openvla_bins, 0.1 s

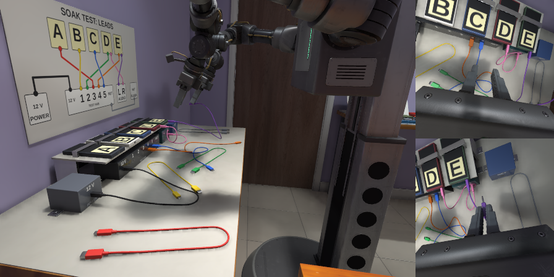R -68 -174 1097, -48 86 18, 16 -12 98, 8. L -105 -129 843, -43 78 45, 17 -42 89, 28. Base. Camera 321, 2 -96 -29

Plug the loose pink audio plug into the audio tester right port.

135 117 141 122 127 127 0 126 132 146 124 128 130 64 128 128 128
